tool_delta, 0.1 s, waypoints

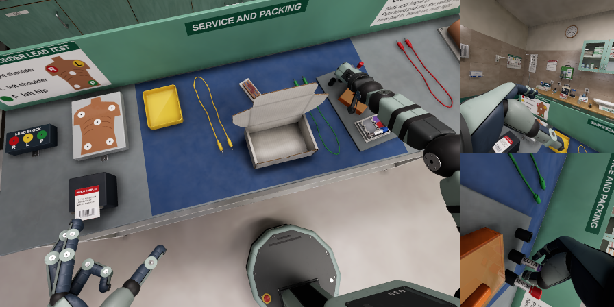R 429 720 541, 52 62 59, -76 1 65, 14, tips 13 21 104, 13 58 105, 5 36 63, -8 34 56. L -140 282 -22, 15 42 90, 91 29 -29, 81, tips 13 11 103, 20 -89 104, 5 -89 105, -8 -33 56. Base. Camera 779, -2 95 30, 100 2 0

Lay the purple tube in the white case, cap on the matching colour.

R501500498501501500493t500505500i500496500m499500500r500499500 L499499500500500500500t500500500i500500500m500500500r500500500 B500500500
